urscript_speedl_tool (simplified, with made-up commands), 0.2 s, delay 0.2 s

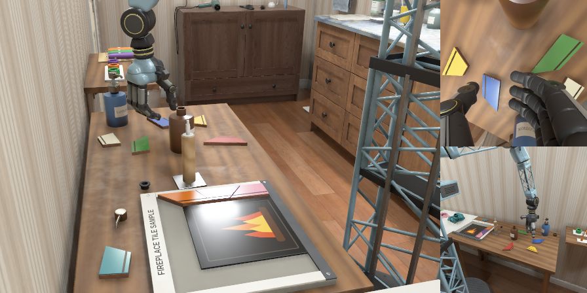R -206 444 1254, 7 100 6, -73 10 -67, 60, tips 0 -82 176, 30 2 172, 0 2 172, -30 1 172. Camera 514, 0 41 91, 100 -1 0

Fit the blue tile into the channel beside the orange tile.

speedl(in_tool([-0.038, -0.018, 0.053, -0.02, -0.02, 0.10]), a=5)
rq_move(154)
set_thumb([0.000, 0.000, 0.000])
set_index([0.000, 0.000, 0.000])
set_middle([0.000, 0.000, 0.000])
set_ring([0.000, 0.000, 0.000])
